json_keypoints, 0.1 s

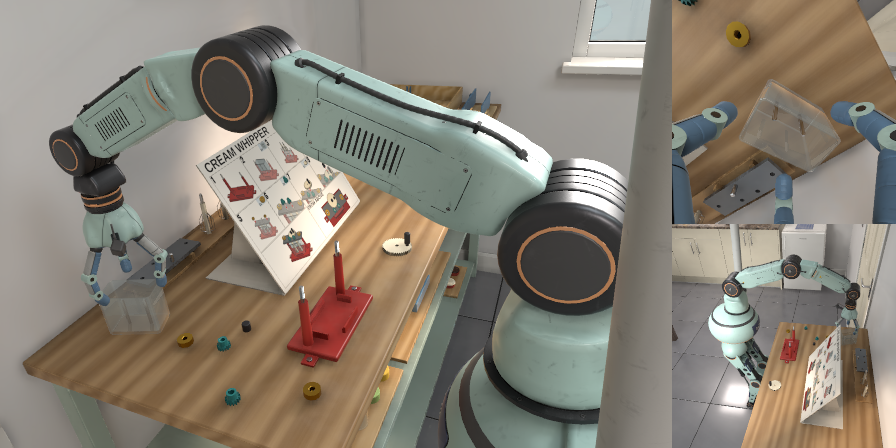R 667 -34 928, 0 -1 -100, 93 36 0, 93, tips 0 -54 147, 47 27 147, -47 27 147. Base. Camera 12 470 1421, 38 -79 -49, -91 -40 -7
{"arm": {"points": [666.7, -33.7, 1048.0, 614.8, -55.0, 927.9, 719.5, -13.9, 928.1], "thumb": [0.0, -54.1, 146.8], "index": [47.0, 27.2, 146.9], "middle": [-47.1, 27.2, 146.9]}, "base": [0.0, 0.0, 0.000]}

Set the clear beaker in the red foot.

{"arm": {"points": [666.6, -37.3, 1028.1, 614.4, -58.6, 908.0, 719.7, -17.3, 908.2], "index": [46.9, 26.8, 146.6], "middle": [-46.9, 26.8, 146.6]}}
